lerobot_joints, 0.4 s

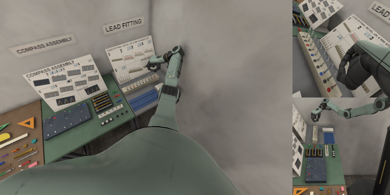R joints 2 55 47 50 -95 -76, 773 144 916, 0 23 -97, 14 96 23, 0, tips 22 50 128, 26 62 130, 8 54 76, -14 51 67. Torso joints 563. Base. Head 14 56. Camera 99 18 1531, 54 14 -83, 25 -97 0
{"j1.pos": 2.4, "j2.pos": 55.2, "j3.pos": 46.6, "j4.pos": 50.3, "j5.pos": -94.8, "j6.pos": -75.8, "grip.pos": 0, "thumb_x.pos": 22.1, "thumb_y.pos": 49.9, "thumb_z.pos": 128.2, "index_x.pos": 25.8, "index_y.pos": 62.0, "index_z.pos": 129.6, "middle_x.pos": 7.8, "middle_y.pos": 54.0, "middle_z.pos": 75.7, "ring_x.pos": -14.2, "ring_y.pos": 51.4, "ring_z.pos": 67.2, "t1.pos": 563.5, "forward.pos": 0.0, "left.pos": 0.0, "turn_left.pos": 0.0, "pan.pos": 14.3, "tilt.pos": 56.2}

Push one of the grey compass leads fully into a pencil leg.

{"j1.pos": 2.5, "j2.pos": 55.2, "j3.pos": 45.6, "j4.pos": 50.2, "j5.pos": -94.2, "j6.pos": -76.6, "grip.pos": 0, "thumb_x.pos": 26.1, "thumb_y.pos": 71.6, "thumb_z.pos": 113.2, "index_x.pos": 29.4, "index_y.pos": 42.1, "index_z.pos": 115.6, "middle_x.pos": 7.8, "middle_y.pos": 54.0, "middle_z.pos": 75.6, "ring_x.pos": -14.2, "ring_y.pos": 51.2, "ring_z.pos": 66.9, "t1.pos": 563.4, "forward.pos": 0.3, "left.pos": 0.0, "turn_left.pos": 0.0, "pan.pos": 14.3, "tilt.pos": 56.2}
